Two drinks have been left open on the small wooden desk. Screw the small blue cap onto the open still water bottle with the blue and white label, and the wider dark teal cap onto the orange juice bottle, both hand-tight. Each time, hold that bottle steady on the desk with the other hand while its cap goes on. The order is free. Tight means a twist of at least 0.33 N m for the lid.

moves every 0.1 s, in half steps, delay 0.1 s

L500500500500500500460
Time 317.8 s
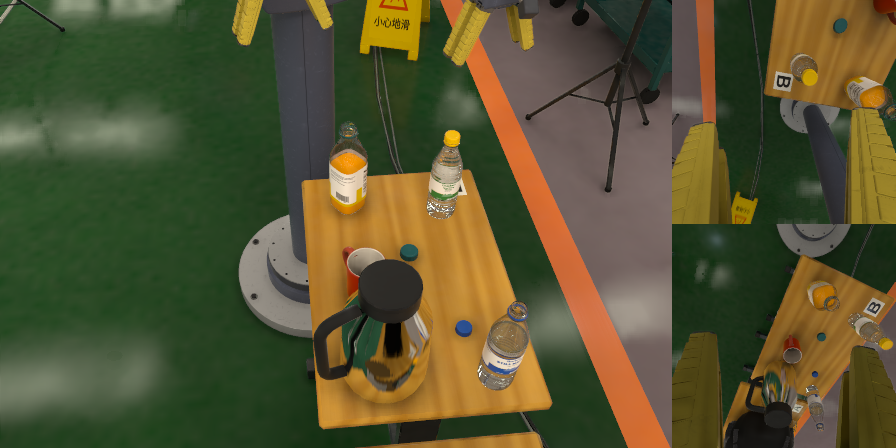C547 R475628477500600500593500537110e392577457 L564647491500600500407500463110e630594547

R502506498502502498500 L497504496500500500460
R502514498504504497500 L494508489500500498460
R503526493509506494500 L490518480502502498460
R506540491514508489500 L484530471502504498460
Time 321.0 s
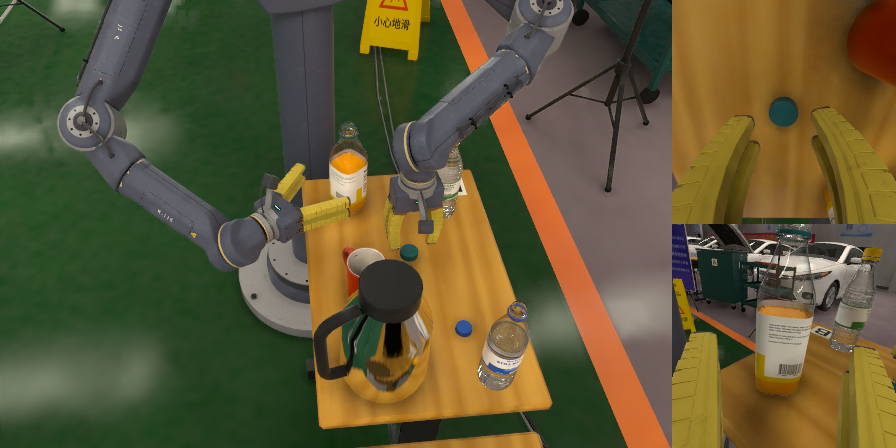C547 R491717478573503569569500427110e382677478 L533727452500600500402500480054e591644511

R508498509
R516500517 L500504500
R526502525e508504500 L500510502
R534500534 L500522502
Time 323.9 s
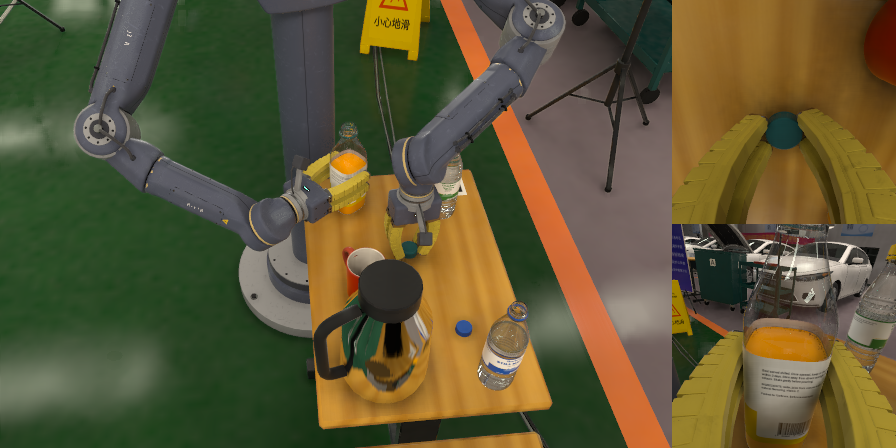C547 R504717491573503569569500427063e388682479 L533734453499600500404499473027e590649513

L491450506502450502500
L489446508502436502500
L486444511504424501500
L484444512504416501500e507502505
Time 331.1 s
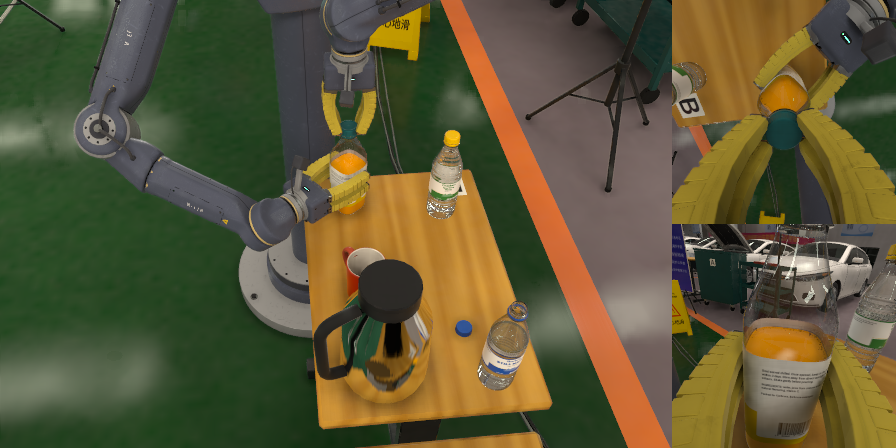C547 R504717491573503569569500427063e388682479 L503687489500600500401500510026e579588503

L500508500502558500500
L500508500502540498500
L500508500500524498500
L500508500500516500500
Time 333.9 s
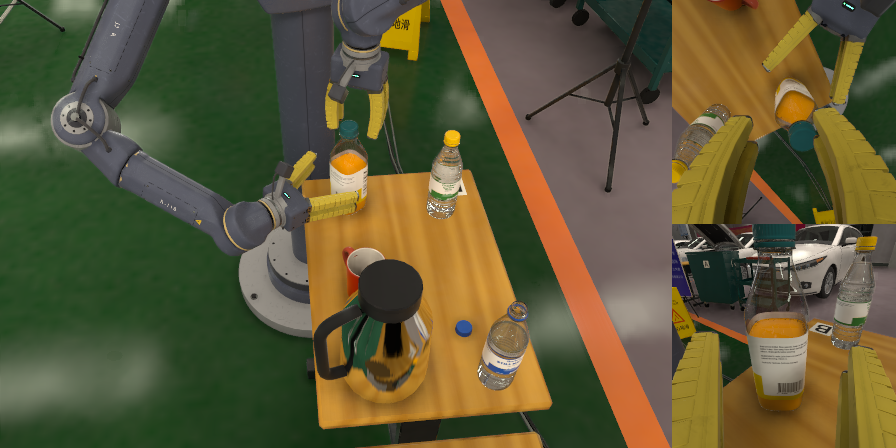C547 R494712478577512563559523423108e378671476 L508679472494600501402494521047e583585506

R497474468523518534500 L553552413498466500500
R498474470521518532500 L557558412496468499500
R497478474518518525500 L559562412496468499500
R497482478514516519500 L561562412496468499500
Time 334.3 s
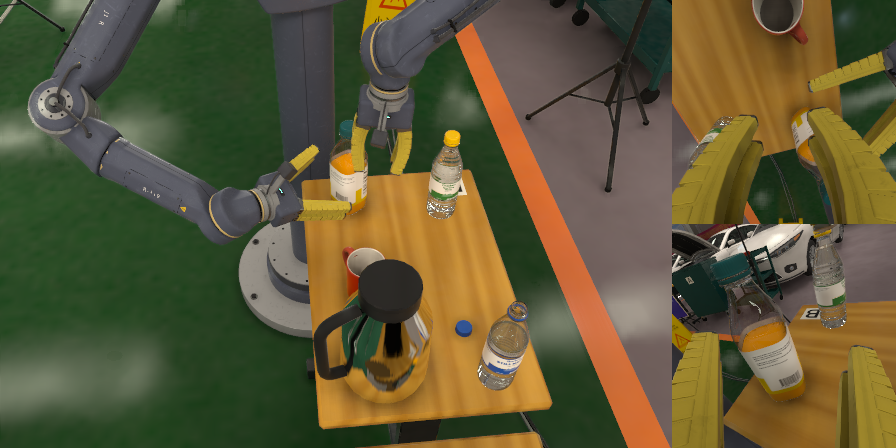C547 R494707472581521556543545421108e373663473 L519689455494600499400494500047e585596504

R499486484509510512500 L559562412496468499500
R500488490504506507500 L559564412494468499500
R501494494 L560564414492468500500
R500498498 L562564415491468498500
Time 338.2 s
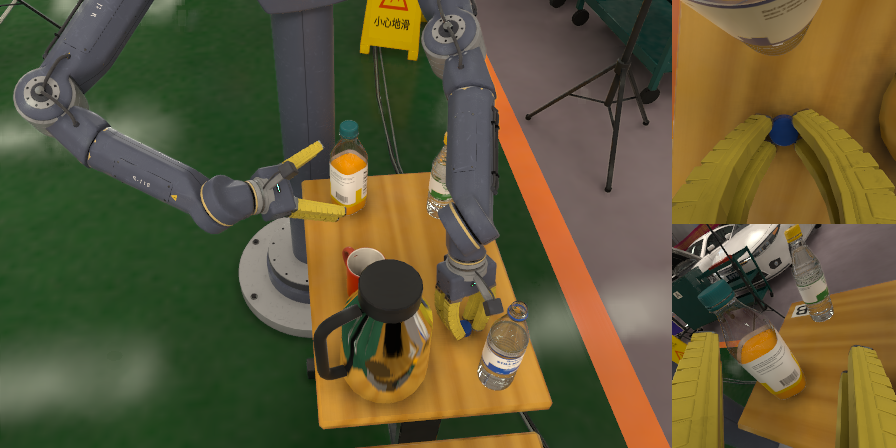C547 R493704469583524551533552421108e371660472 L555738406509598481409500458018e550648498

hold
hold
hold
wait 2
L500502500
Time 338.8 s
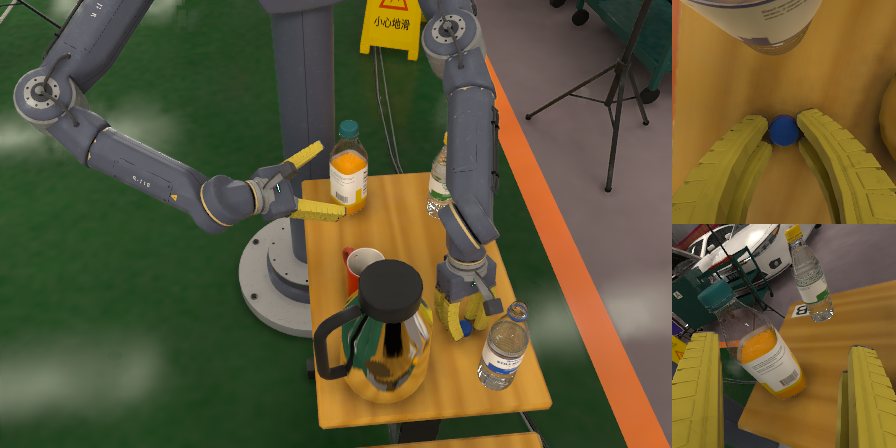C547 R493704469583524551533552421108e371660472 L555738406509598481409500458026e550648498

L500504502
L498504502500500500490
hold
hold
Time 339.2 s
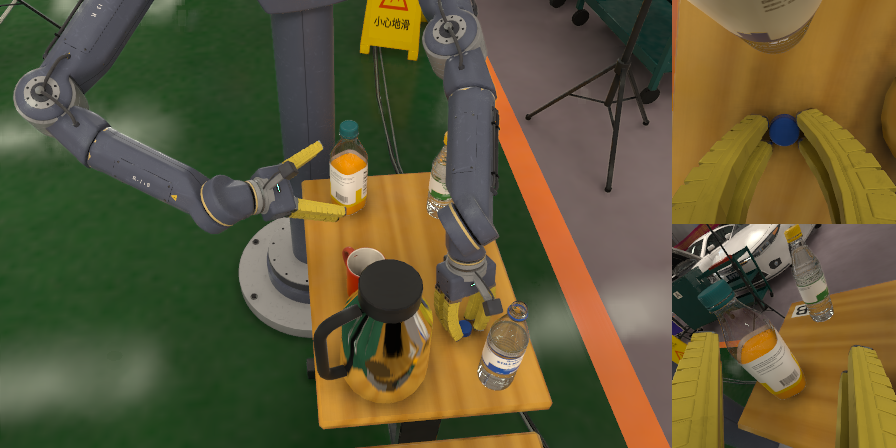C547 R493704469583524551533552421108e371660472 L555738407509598481409500458023e551648498

hold
hold
hold
hold
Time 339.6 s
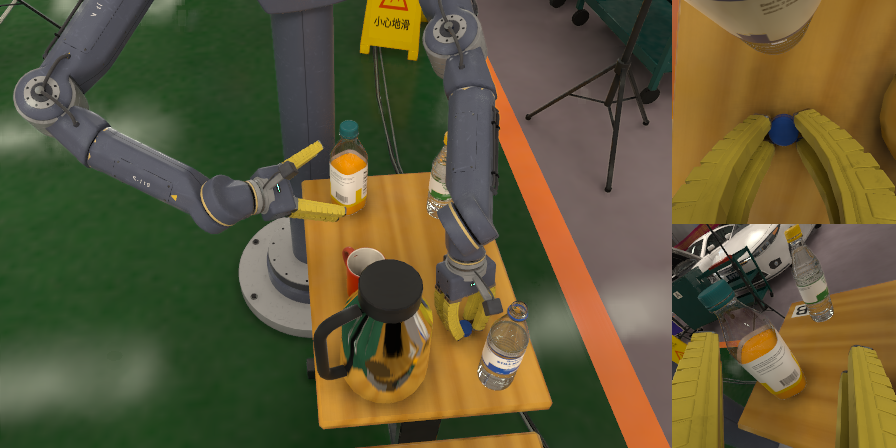C547 R493704469583524551533552421108e371660472 L555738407509598481409500458021e551647498

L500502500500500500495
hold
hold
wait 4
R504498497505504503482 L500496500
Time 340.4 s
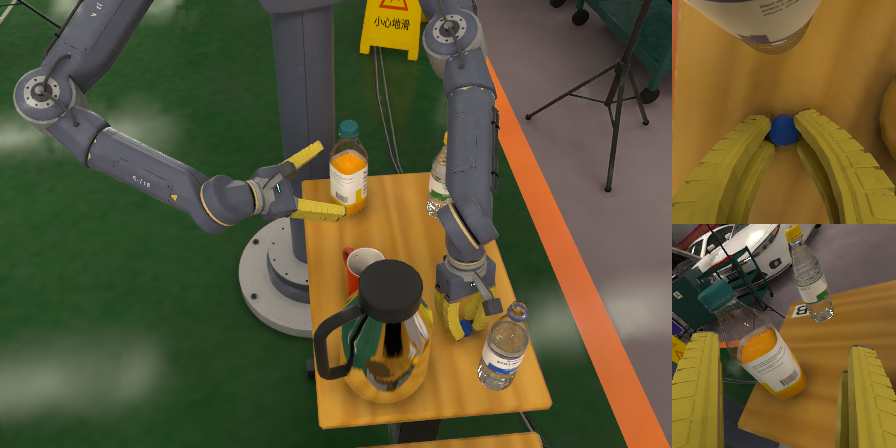C547 R493704469583524551533552421108e371660472 L555738407509598481409500458020e551647498

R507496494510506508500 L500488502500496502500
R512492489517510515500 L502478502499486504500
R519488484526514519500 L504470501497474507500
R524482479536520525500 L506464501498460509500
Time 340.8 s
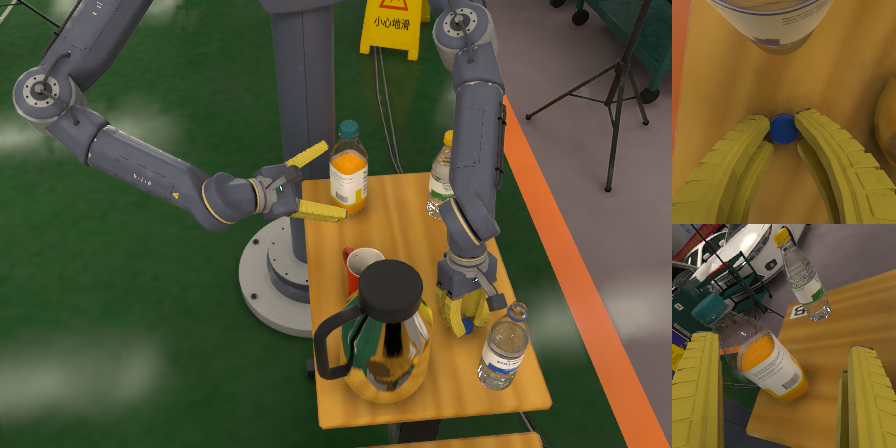C547 R497702466584526548519568429095e372658470 L556733407508598481416497446025e557642497

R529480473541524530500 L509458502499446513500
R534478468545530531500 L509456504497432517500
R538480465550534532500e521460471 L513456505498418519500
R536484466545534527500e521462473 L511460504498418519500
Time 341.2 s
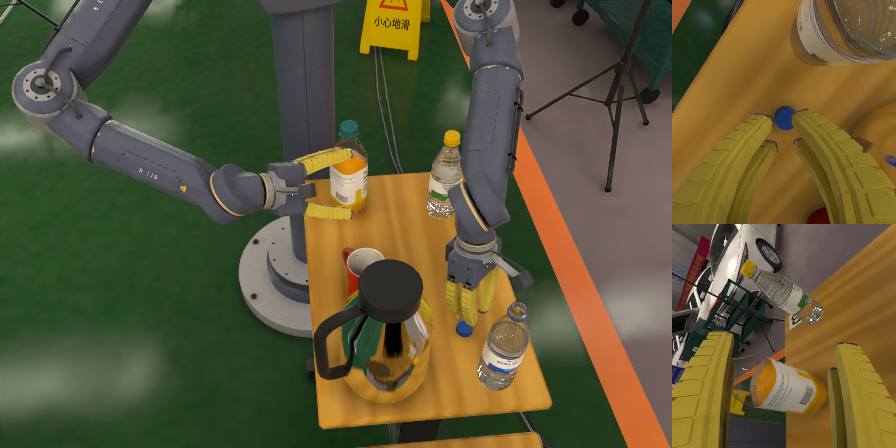C547 R503698460586531540492587452090e376651465 L558725407507598483449488415017e565635497

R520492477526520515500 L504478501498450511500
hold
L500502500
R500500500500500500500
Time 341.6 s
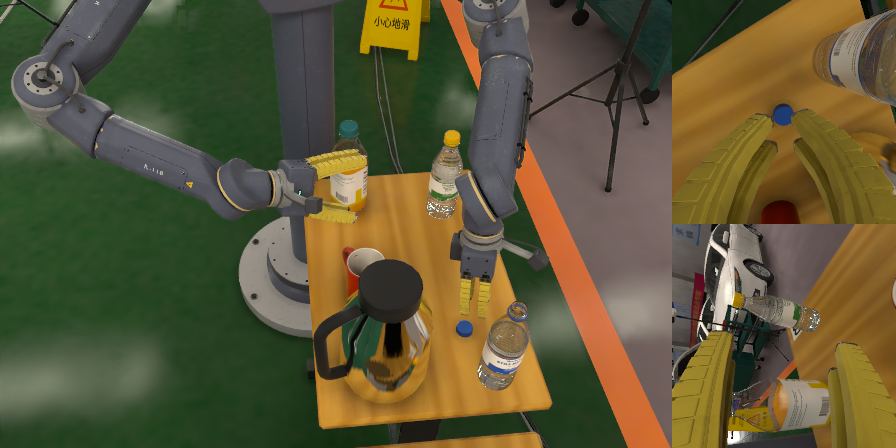C547 R506697457588532536482591463090e378648463 L558722407506598483469486406017e566633497

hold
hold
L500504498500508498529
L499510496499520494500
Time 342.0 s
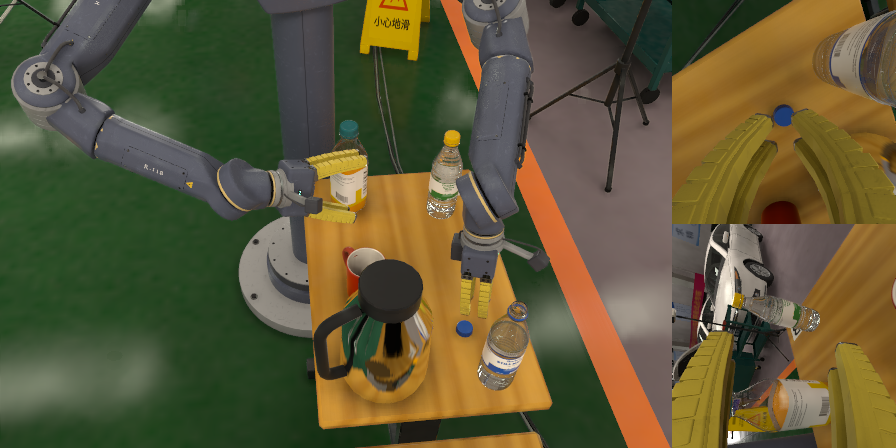C547 R506697457588532536482591463090e378648463 L558722407506598483465486407017e566633497

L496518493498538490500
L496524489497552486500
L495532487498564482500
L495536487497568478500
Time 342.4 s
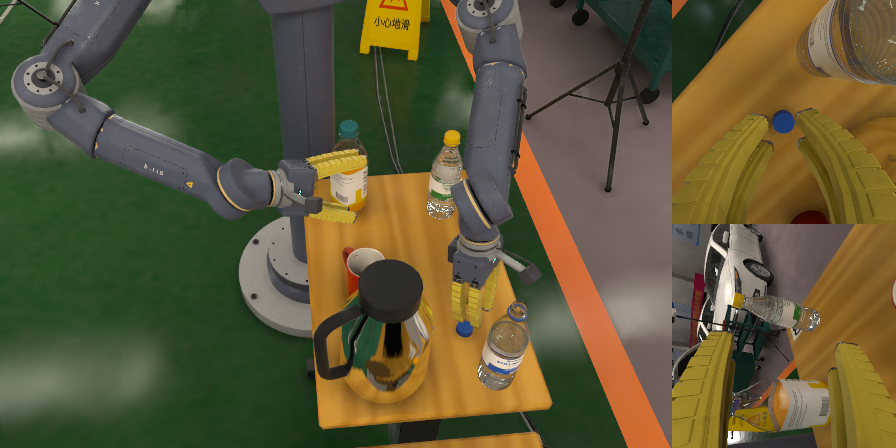C547 R506697457588532536482591463090e378648463 L557728405509597478430491429045e562637497

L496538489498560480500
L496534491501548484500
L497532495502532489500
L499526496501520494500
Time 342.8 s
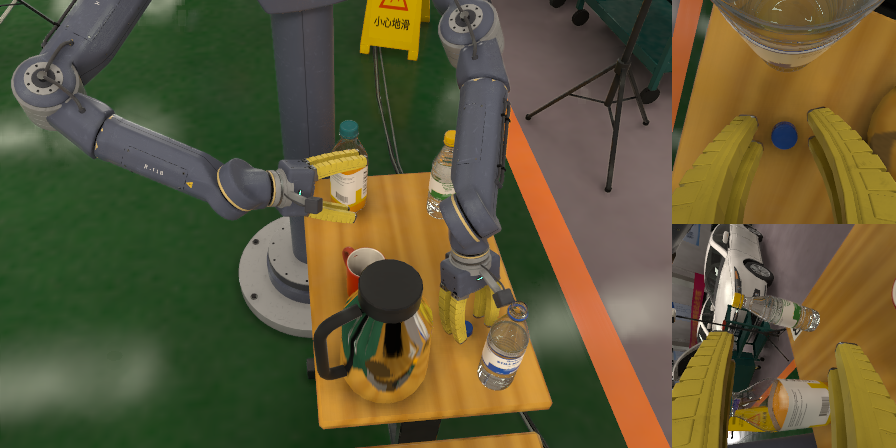C547 R506697457588532536482591463090e378648463 L557735403511596476412498453047e555644497

L502518500499512496500
L500510500500506498474
L500504500
hold
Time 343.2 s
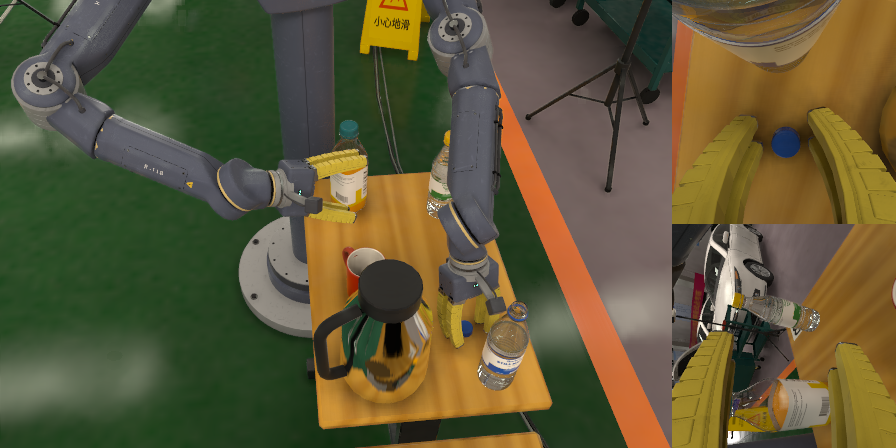C547 R506697457588532536482591463090e378648463 L557737403512596475409500458047e553647498

L500500500500500500500
hold
hold
hold
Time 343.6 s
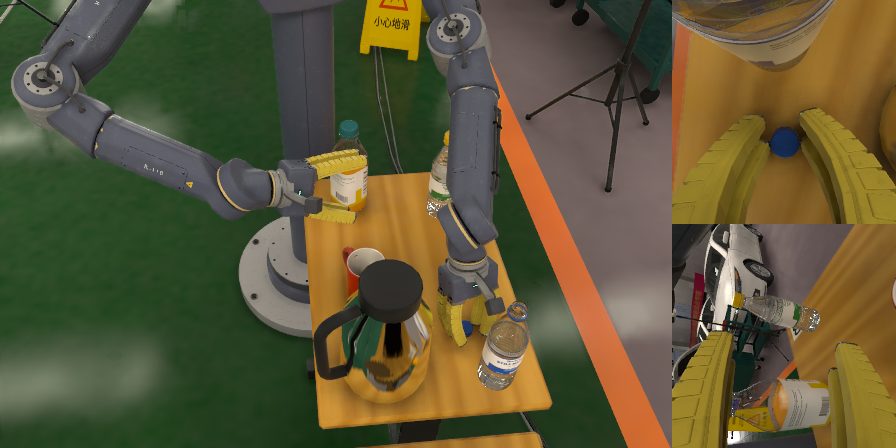C547 R506697457588532536482591463090e378648463 L557737403512596475409500458029e553647498

hold
hold
hold
L501502504502498502497
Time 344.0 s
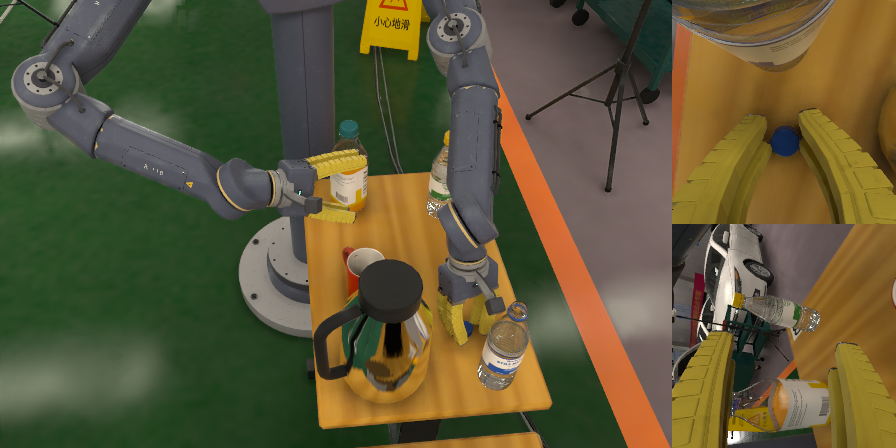C547 R506697457588532536482591463090e378648463 L557737403512596475409500458027e553647498

L500502508505496503500
L499502516507494505500
L497502523511492506500
L500502529514490507500
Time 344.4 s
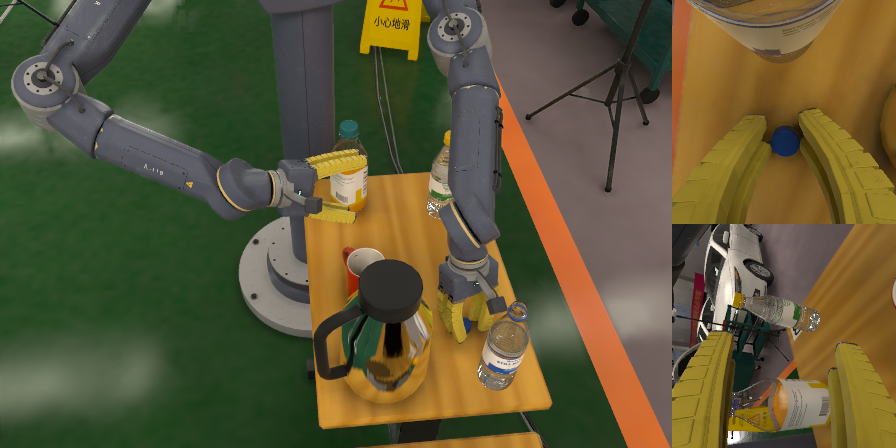C547 R506697457588532536482591463090e378648463 L557737407510598481411500454028e553646498

L495502534516488509500
L500502537516486509500
L496502538516486509500
L497502533514488509500
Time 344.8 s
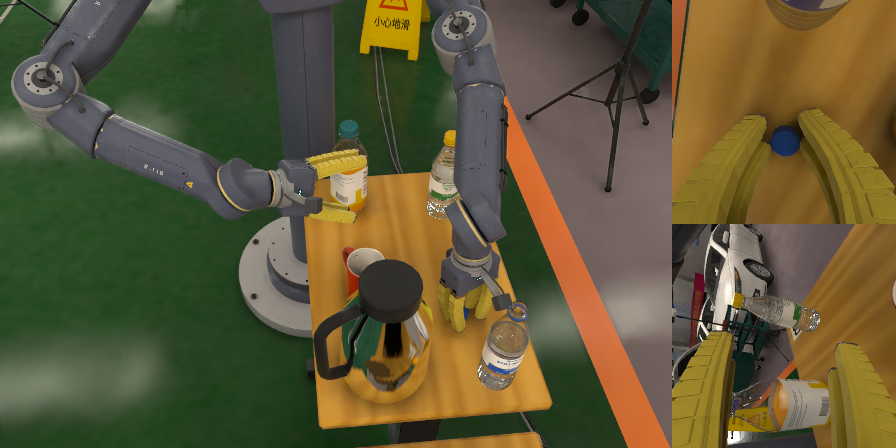C547 R506697457588532536482591463090e378648463 L556738414504600493416500446028e556645498

L498502529512490508500
L498502521509494506500
L499502513507496503510
L499500506
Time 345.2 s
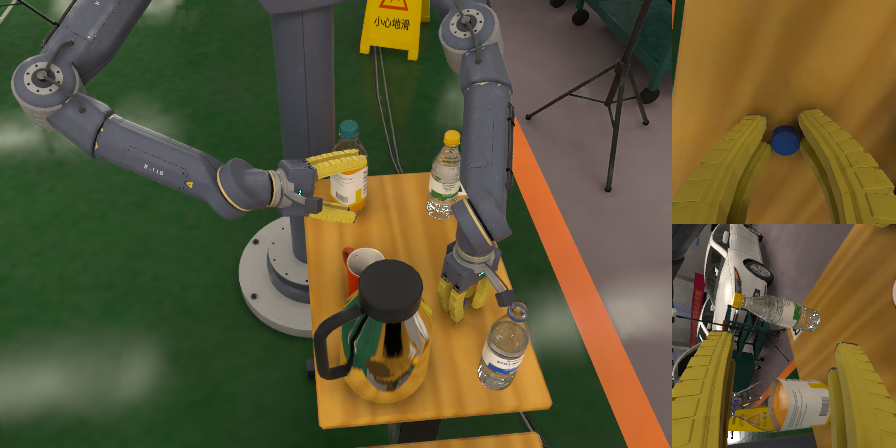C547 R506697457588532536482591463090e378648463 L556738418500600500419500441028e557645498

hold
hold
hold
hold
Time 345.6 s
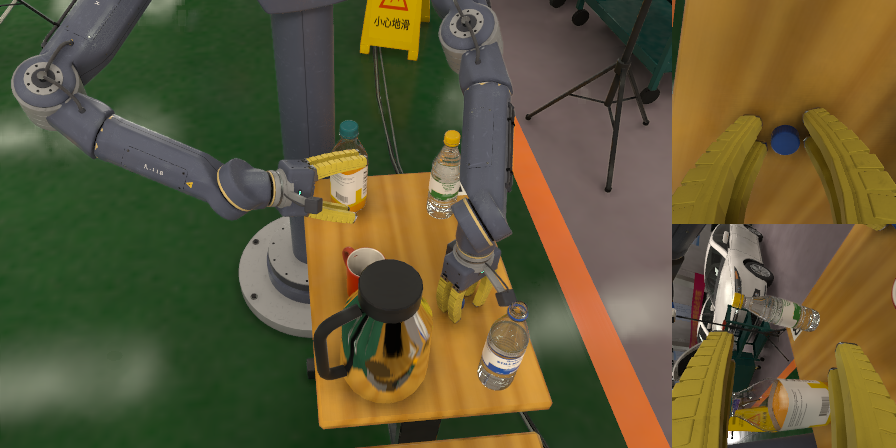C547 R506697457588532536482591463090e378648463 L556738419501600500419500441039e558645498

hold
L498502502
hold
L497500505
L494498509
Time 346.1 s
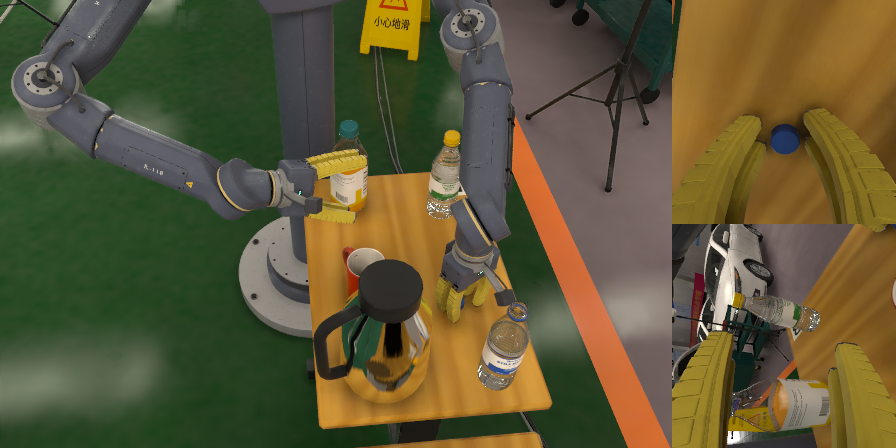C547 R506697457588532536482591463090e378648463 L555738419501600500419500441039e559645498

L494500511
L494500509500500502500
L495500505
hold
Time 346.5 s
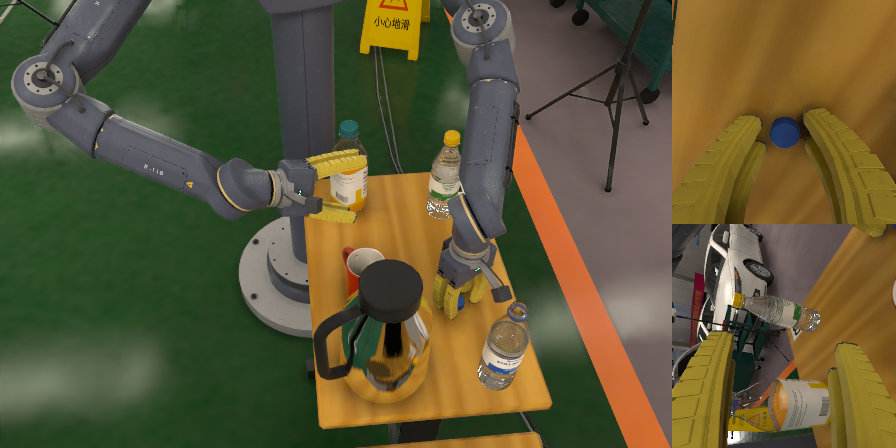C547 R506697457588532536482591463090e378648463 L554738421500600500419500441039e564643499

hold
L498500500500500500477
hold
hold
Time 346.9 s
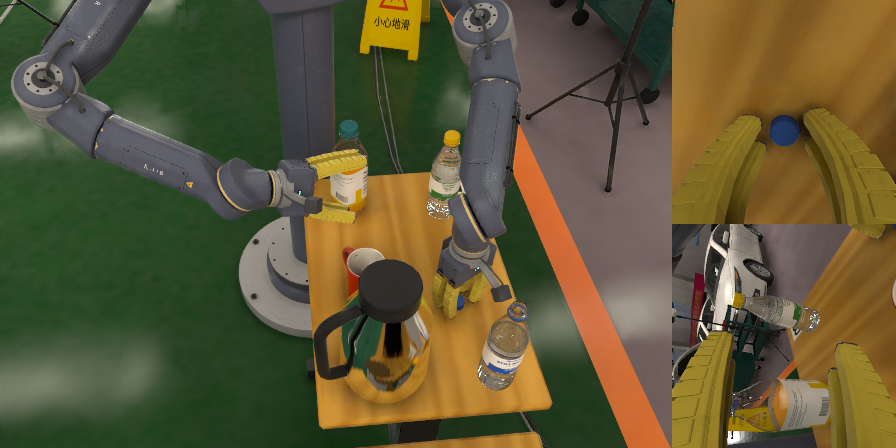C547 R506697457588532536482591463090e378648463 L554738421500600500419500441039e564643499

hold
L500502500
hold
hold
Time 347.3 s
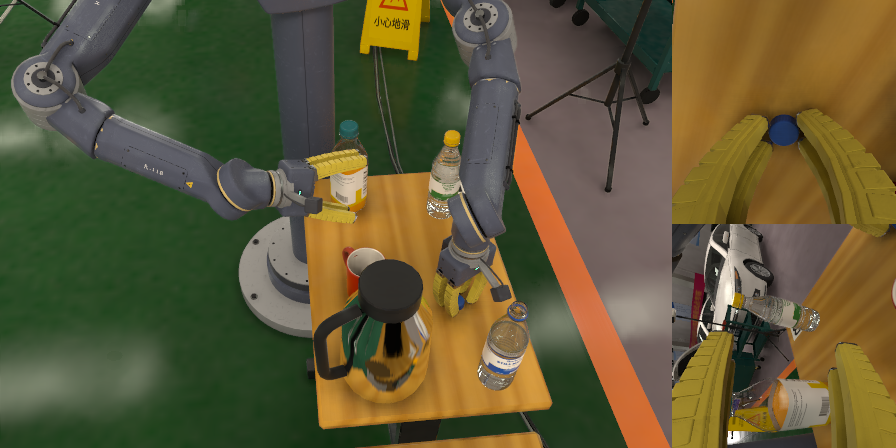C547 R506697457588532536482591463090e378648463 L554738421500600500419500441019e564643499

L500500500
hold
hold
R504500497503504504497 L500494500500498500500
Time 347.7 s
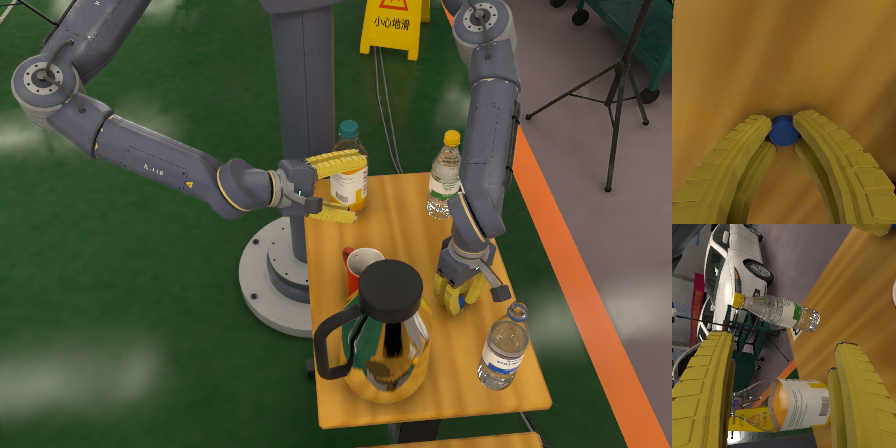C547 R506697457588532536482591463090e378648463 L554738421500600500419500441019e564643499

R507502494508506507500 L500486500500496500500
R511502492514512509500 L504476497500486500500
R516504487519518512500 L505470497500476500500
R523506483526524517500 L509460494500462500500
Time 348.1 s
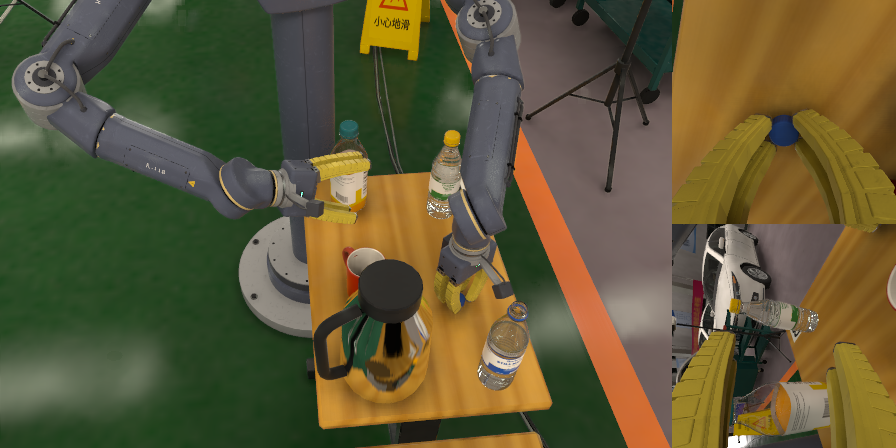C547 R507697456588534532475592472088e379646462 L554735421500600500424500436019e566639499

R528508478533530520500 L513454493500448500500
R533506473537538521500 L516450490500432500500
R534506468539542520500 L516448490500420500500
R538506465539544518500 L518448488500412500500
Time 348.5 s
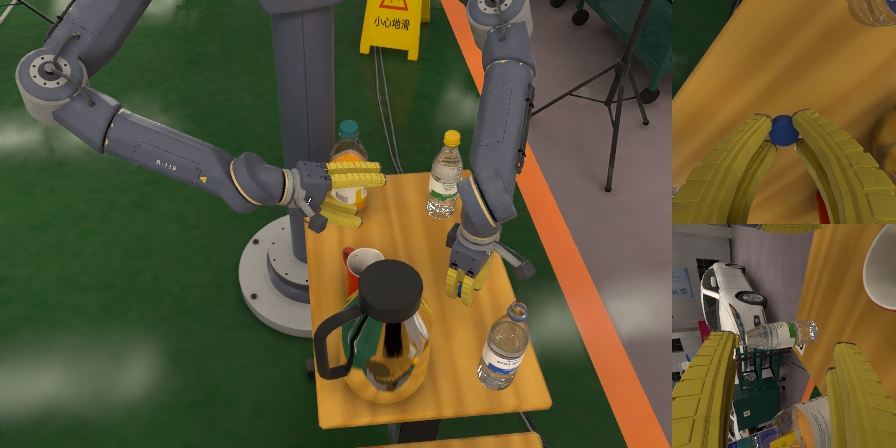C547 R515699450589541518457590508088e385639457 L557723419500600500465500406019e570632498

R539506463538544515500 L520450488500408500500
R541504461537546511500 L520450488500408500500
R542504458536546507500 L520452490500408500500
R544504458533546503500 L516452490500406500500
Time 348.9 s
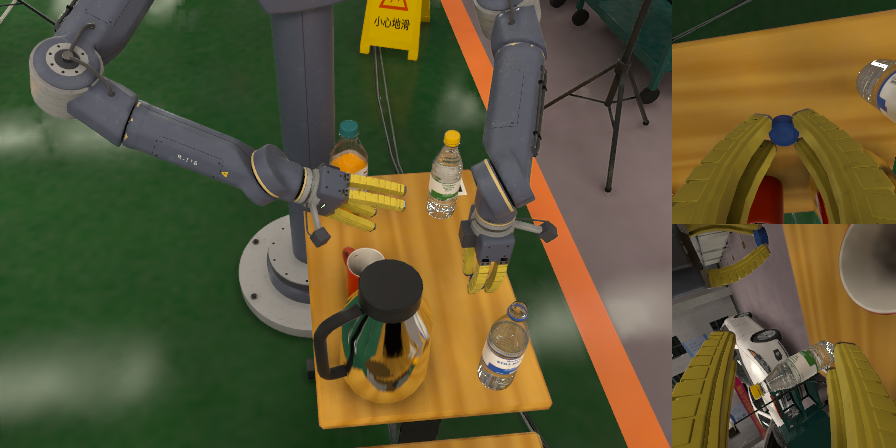C547 R522700442589545503458580542088e395632452 L561714417501600500523500403019e571626498

R544504456533548501500 L514452491498406500500
R546502456533548499500 L513456493498408500500
R545502454532548495500 L511456496500408500500
R549500453531546493500 L507458496500406502500
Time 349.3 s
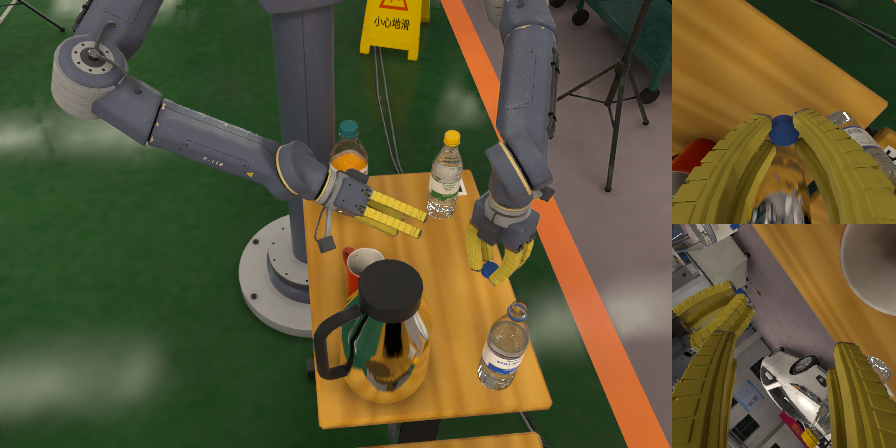C547 R533701432586547482482564575088e406633450 L564703415500600500585499447019e573620498

R551500450531546493500 L507458494500406500500
R557498449531548491500 L509458496500406500500
R558498447530548489500 L507458496500406500500
R560496446530548488500 L507458496500408500500
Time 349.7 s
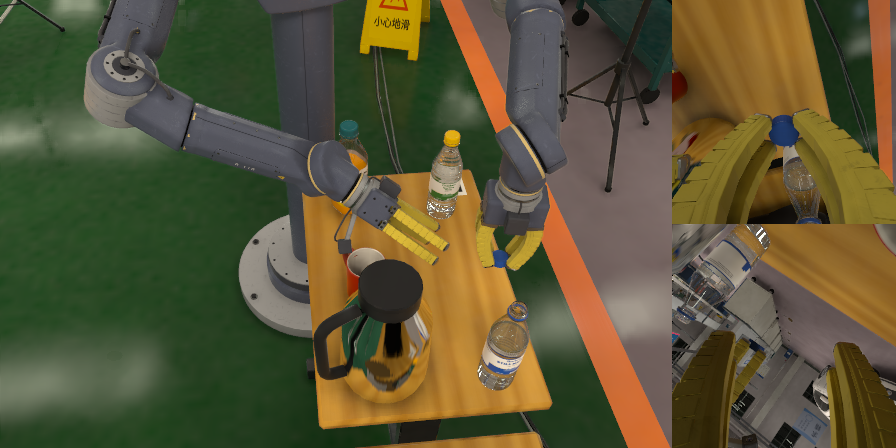C547 R545701421580548464514544589088e419638450 L566694414500600500599500514019e574615498

R562494446530550488500 L507458496500408502500
R558498445527550484500 L506458499500406502500
R550502447523548481500e568552521 L508458498500406500500
R532510448516546478500e555562527 L505462497500406500500
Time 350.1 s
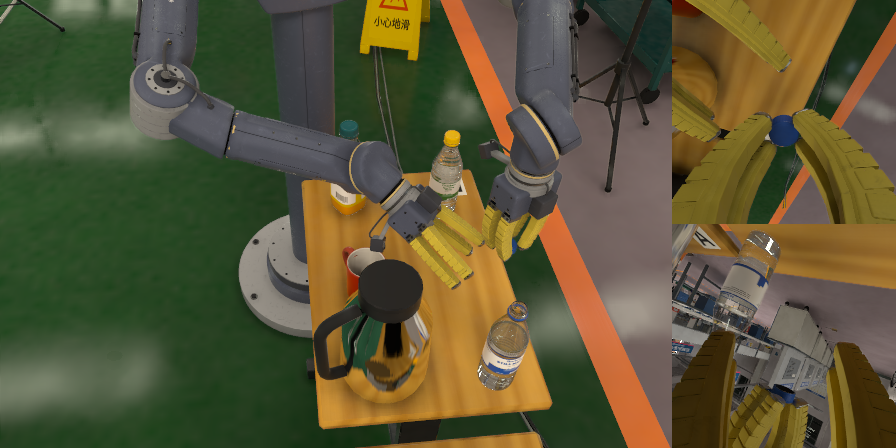C547 R557700409570549448549521585088e434646452 L568685413500600500568500574019e575610498

R520512451510544478500 L505464497500408500500
R505518456505540476500 L504468499500406500500
R496520462501534477500 L502472502500406500500
R487520468498528480500 L500478502500406500500
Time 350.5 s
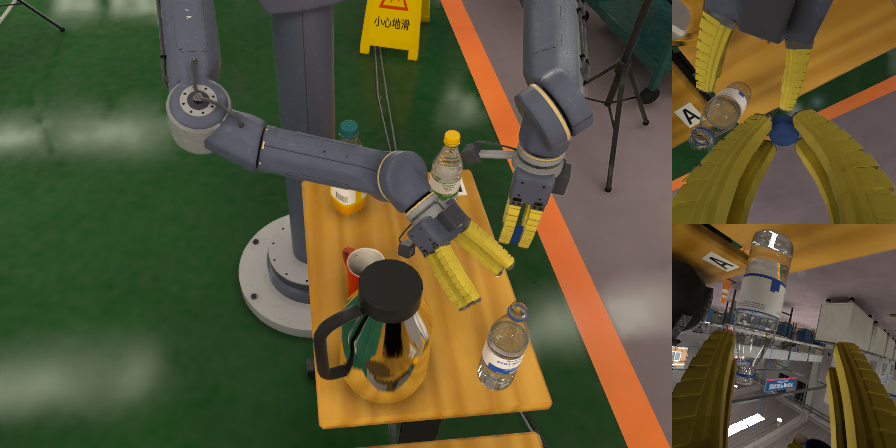C547 R559703401561543433571508570088e442661459 L568678413500600499513501599019e576606499

R484518475496522482500 L501482504500408502500
R487514484495514487500 L499486504502406502500
R492508491496508493500 L499486504502408500500
R495504495497504496500 L499488504500414500500
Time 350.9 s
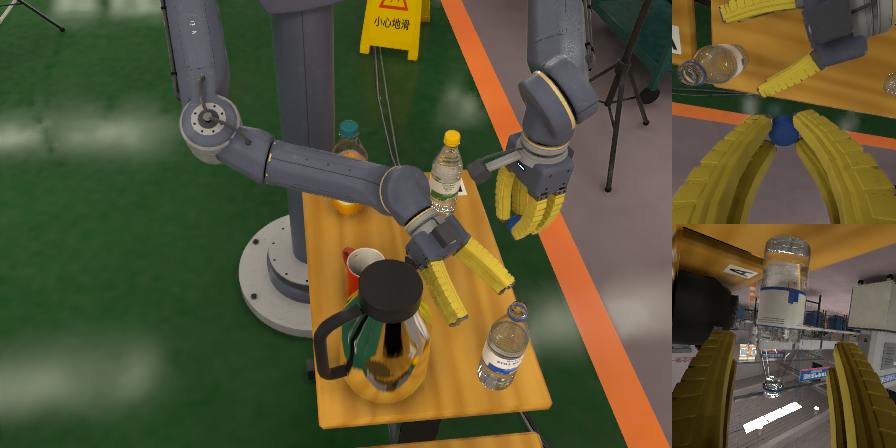C547 R557707396555536424581500559088e443669464 L568674414500600500440500580019e576604499

L501490504500422500500
L501492504500436500500
L496494503500450500500
L500496502500464500500
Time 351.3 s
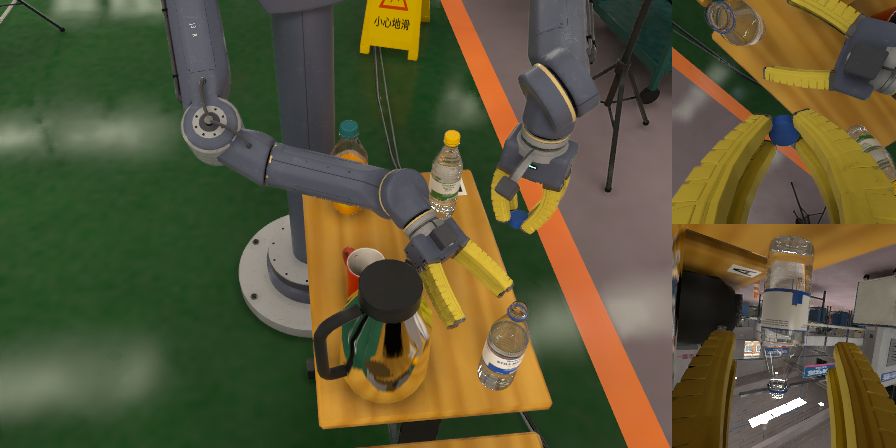C547 R556707396555535424581500558088e443670464 L568672415500600500411500546019e578602500

L500498500502476500500
L498498500
L498500500500498500500
hold
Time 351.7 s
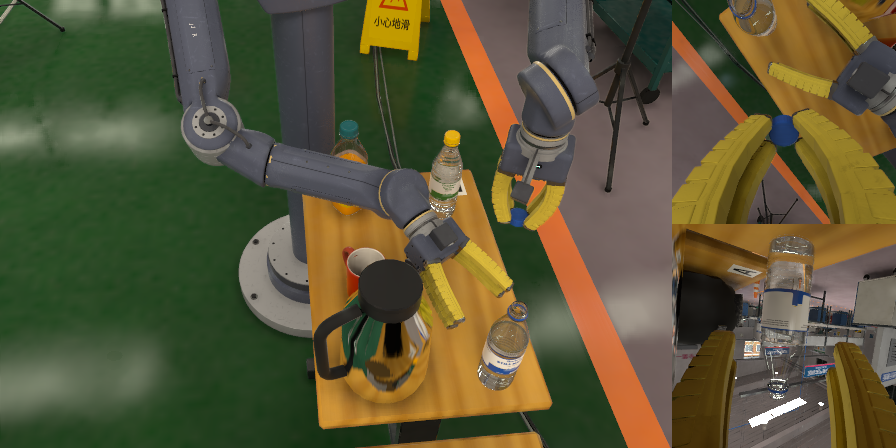C547 R556707396555535424581500558088e443670464 L568672415500600500406500533019e578602500

hold
R505502493
R510506488
R518510478
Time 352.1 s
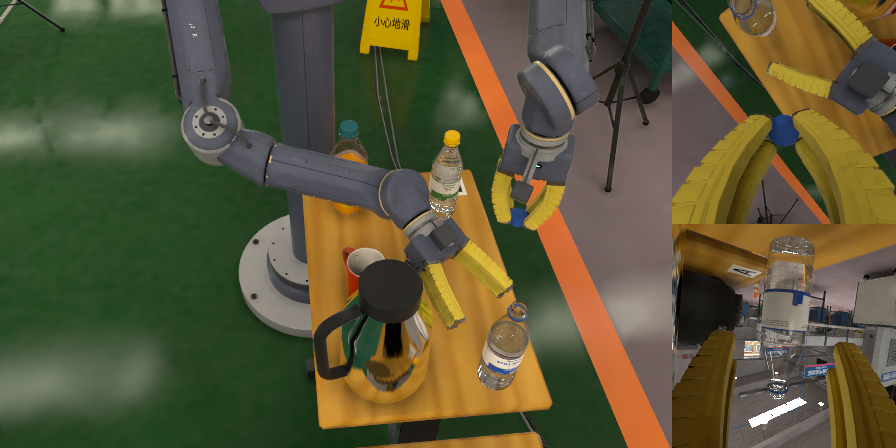C547 R557707395555535424581500558088e444670465 L568672415500600500406500533019e578602500

R522514471e539486502
R527516462
R528518459
R527516462
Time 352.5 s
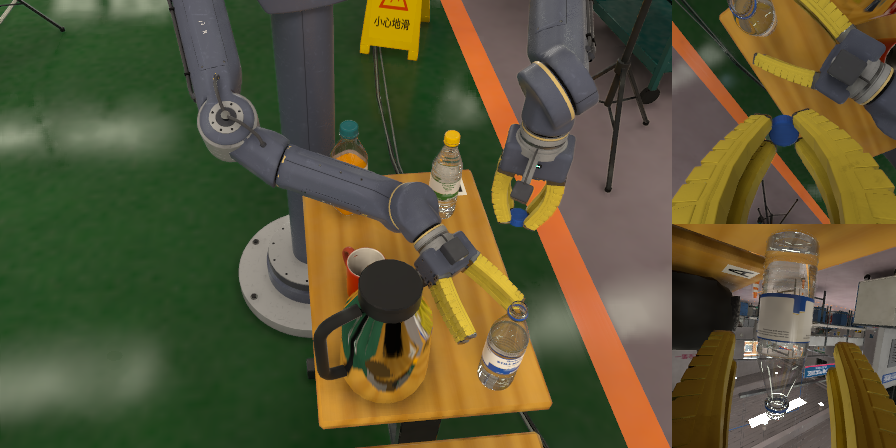C547 R562710388555534424581500558088e455667466 L568672415500600500406500533019e578602500

R522514469
R516510478
R509506486
hold
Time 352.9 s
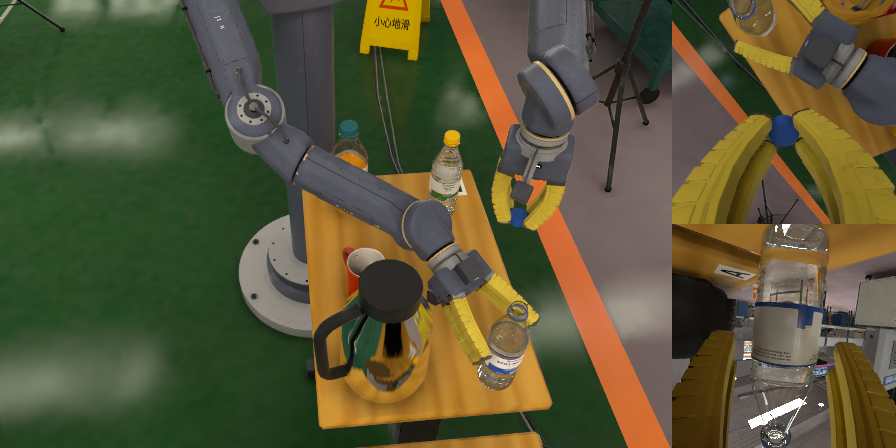C547 R567713382555535424581500559088e464666468 L568672415500600500406500533019e578602500

hold
R500500500
R500502500500500500462
hold
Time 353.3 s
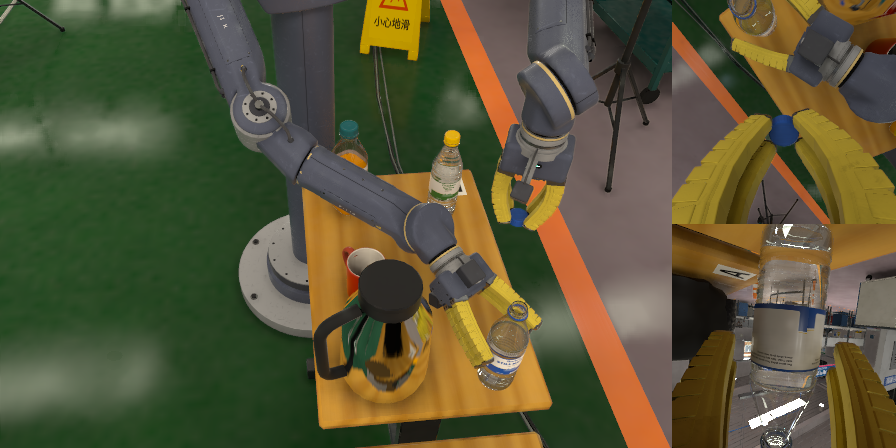C547 R567713381555535424581500558088e464665469 L568672415500600500406500533019e578602500

hold
hold
hold
hold
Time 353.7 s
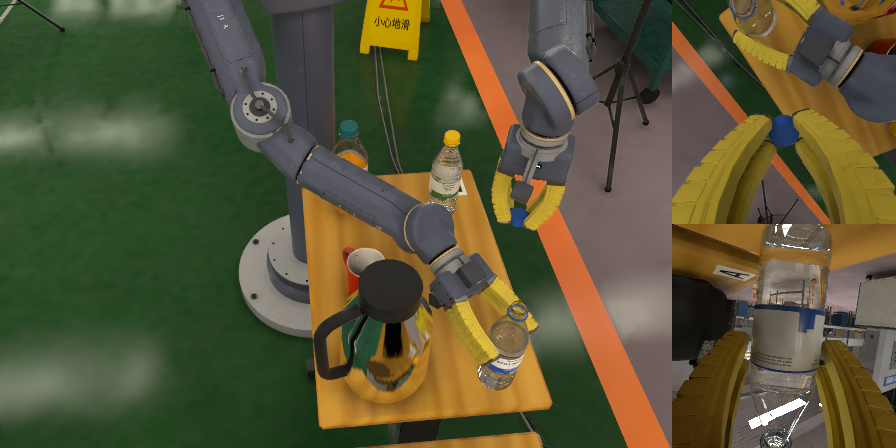C547 R567714382555535424581500558060e464666469 L568672415500600500406500533019e578602500

hold
hold
hold
hold
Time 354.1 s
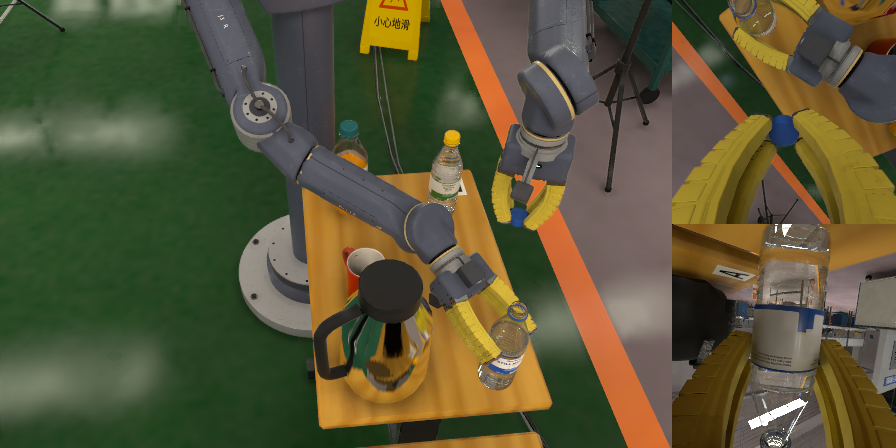C547 R567714382555535424581500559058e464666469 L568672415500600500406500533019e578602500

R500496500
R500494502
R501490506
R503488514
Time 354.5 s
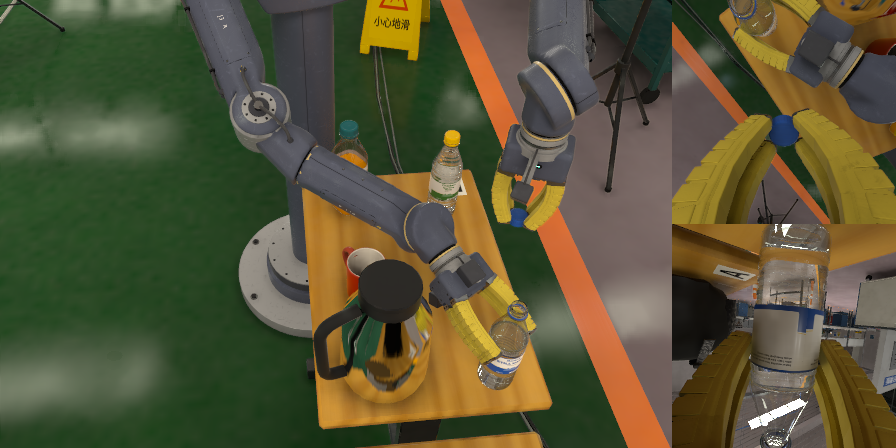C547 R567712382555535424581500558058e463666468 L568672415500600500406500533019e578602500

R503488524
R503488534e478504494
R503490544e477508497
R505494554e478516501
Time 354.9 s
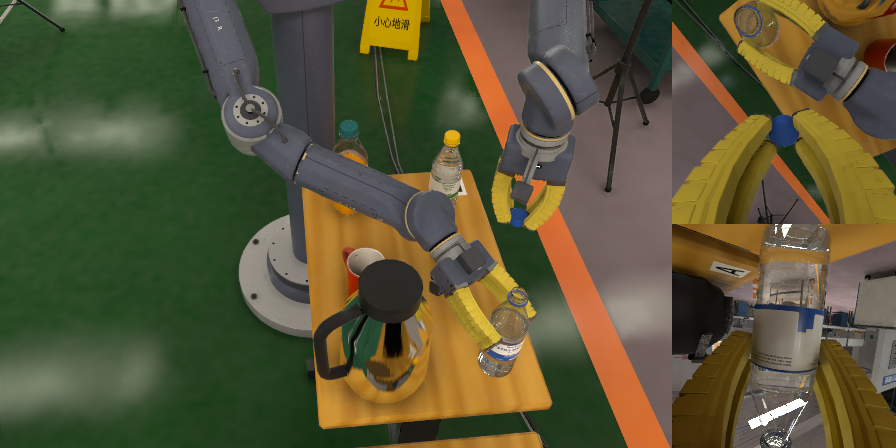C547 R567711390555535424581500558058e459667467 L568672415500600500406500533019e578602500

R507498562e479524506
R508498566e484526510
R507498562e486526511
R504502558e488524513
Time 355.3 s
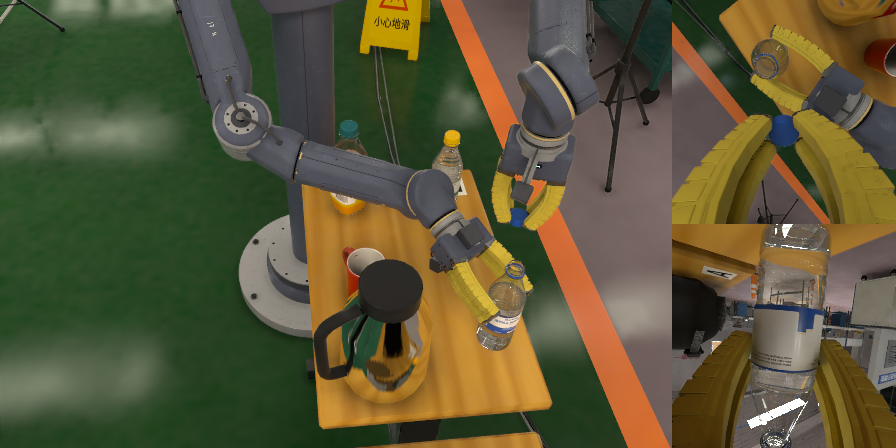C547 R569711404555535424581500558058e455672469 L568672415500600500406500533019e578602500

R504502548
R504506540
R504506530
R503508522
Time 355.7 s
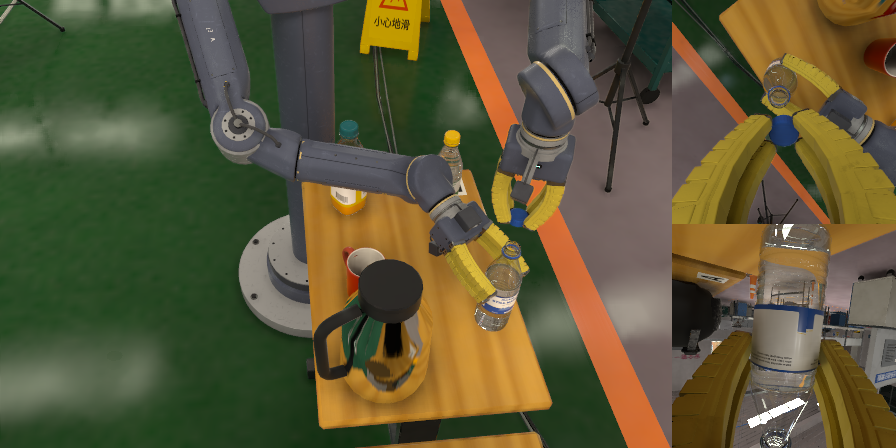C547 R569712411555535424581500558058e453676472 L568672415500600500406500533019e578602500

R501508512
R501506506
hold
R500502500
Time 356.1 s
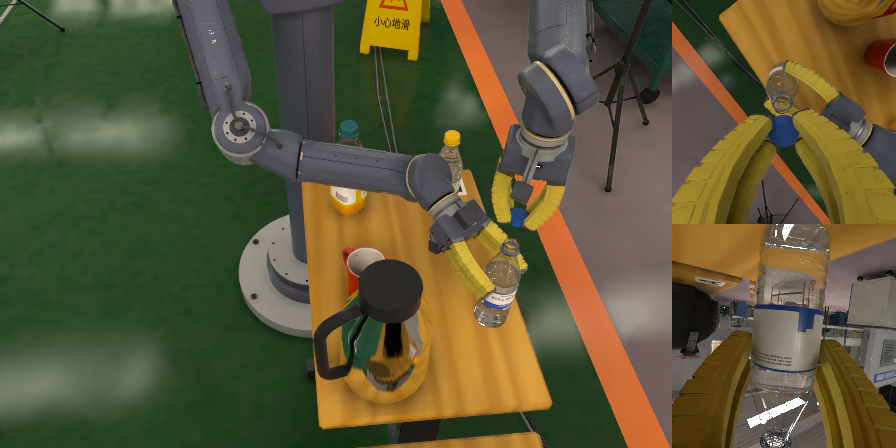C547 R570713413555535424581500558058e454678473 L568672415500600500406500533019e578602500

hold
hold
L500508500
L502520500
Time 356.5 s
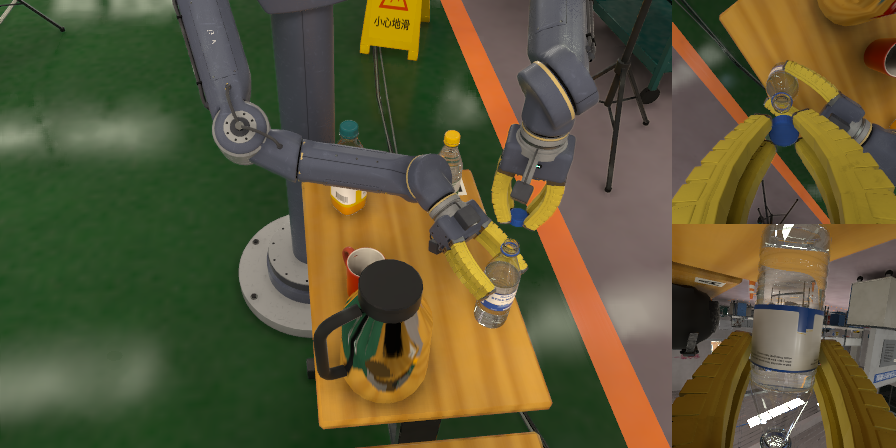C547 R570714413555535424581500558058e454678473 L568673415500600500406500533019e578603500

L502538500
L502550500
L502554500
L502548500
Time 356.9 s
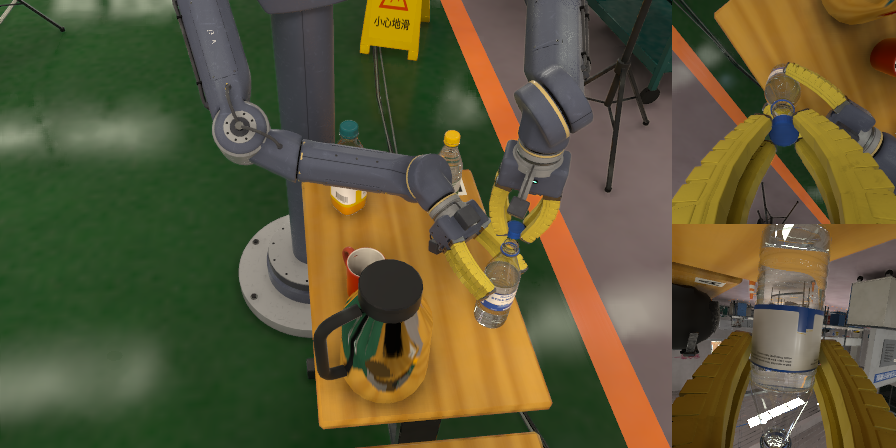C547 R570714413555535424581500558058e454678473 L569682415500600500406500533019e577609499

L502538500
L500524500
L500516500
L500516500
